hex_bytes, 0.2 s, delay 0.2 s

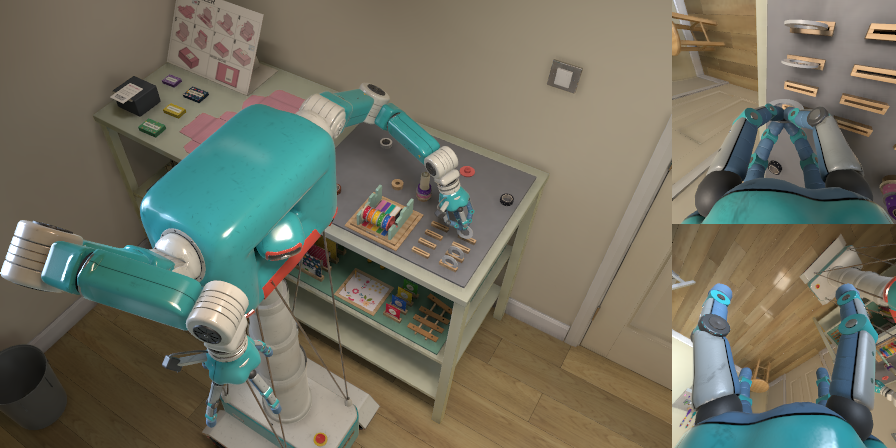R -187 934 471, 0 100 0, 55 0 83, 126, tips 0 -73 123, 72 0 123, 0 72 123, -72 0 123. L 316 1345 1159, 34 90 -27, -92 25 -31, 2, tips 0 8 122, 8 0 122, 0 -8 123, -8 0 122. Base. Camera 1443, -2 75 66, 100 3 0

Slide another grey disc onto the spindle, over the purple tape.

8008008008008008000008008008008008008008008008008008008007A97837327DC8E0664FFF800800800800800800800800800800800800800800800
